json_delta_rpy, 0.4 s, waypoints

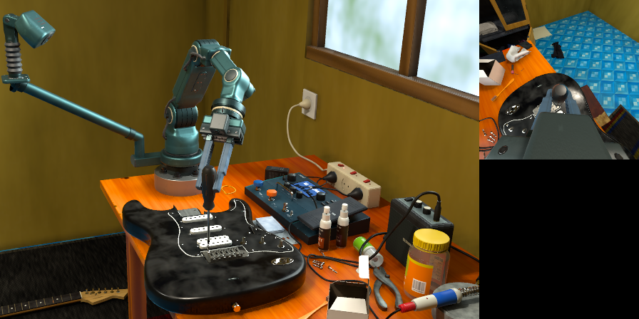R 458 -96 915, 52 -44 -73, -64 -77 1, 23. Camera 1474 -485 1359, -86 38 -34, 40 92 3

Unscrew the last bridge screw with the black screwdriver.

{"arm": {"position": {"x": -0.1, "y": 0.0, "z": 0.5}, "rotation": {"roll": 0.2, "pitch": -0.6, "yaw": -19.3}, "grip": 0.00}}
